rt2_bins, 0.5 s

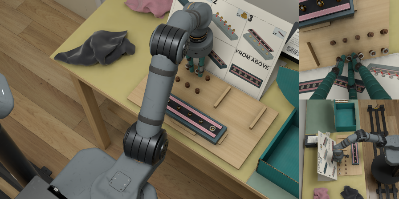R 613 104 890, 0 -1 -100, -50 86 -1, 26. Camera -179 -441 2362, 35 36 -86, 60 -79 -8

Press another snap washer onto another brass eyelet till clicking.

0 128 128 128 128 128 128 236
